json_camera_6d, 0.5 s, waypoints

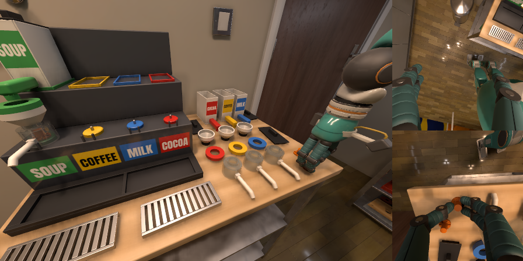R 317 91 359, -1 86 52, -94 17 -30, 11, tips 0 -15 145, 12 13 147, -12 13 147. L -364 23 -189, 0 85 52, 79 -32 52, 126, tips 0 75 145, 12 -74 147, -12 -74 147. Base. Head -38 31. Camera 284, 0 -85 -52
{"right": {"position": [0.317, 0.091, 0.359], "rotation": [0.350, 0.488, -0.800, -0.937, 0.175, -0.303], "gripper": 0.011, "thumb": [0.000, -0.015, 0.145], "index": [0.012, 0.013, 0.147], "middle": [-0.012, 0.013, 0.147]}, "left": {"position": [-0.364, 0.023, -0.189], "rotation": [-0.613, -0.411, 0.674, 0.790, -0.318, 0.525], "gripper": 0.126, "thumb": [0.000, 0.075, 0.145], "index": [0.012, -0.074, 0.147], "middle": [-0.012, -0.074, 0.147]}, "base": [0.000, 0.000, 0.000], "head": [-0.661, 0.547]}

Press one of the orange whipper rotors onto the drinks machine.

{"right": {"position": [0.317, 0.091, 0.359], "rotation": [0.350, 0.488, -0.799, -0.937, 0.175, -0.304], "gripper": 0.000, "thumb": [0.000, -0.006, 0.142], "index": [0.012, 0.005, 0.144], "middle": [-0.012, 0.006, 0.144]}, "left": {"position": [-0.364, 0.023, -0.189], "rotation": [-0.613, -0.411, 0.674, 0.790, -0.318, 0.525], "gripper": 0.126, "thumb": [0.000, 0.075, 0.145], "index": [0.012, -0.074, 0.147], "middle": [-0.012, -0.074, 0.147]}, "base": [0.000, 0.000, 0.000], "head": [-0.661, 0.547]}
